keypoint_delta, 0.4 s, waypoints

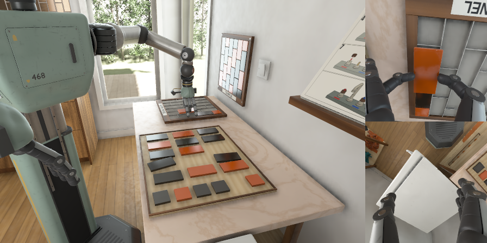R -238 230 213, 0 100 0, 50 0 87, 126, tips 0 -75 145, 23 74 147, 0 74 147, -23 74 147. L 27 469 1117, 1 100 -2, -26 2 97, 42, tips 0 31 130, 23 -100 131, 0 -29 131, -23 -101 131. Base. Camera 520, 0 44 90, 100 0 0

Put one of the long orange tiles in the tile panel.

R500500500500500500500500500 L501524502503500483496500511t500489496i500500500m500518493r500500500 B500500500
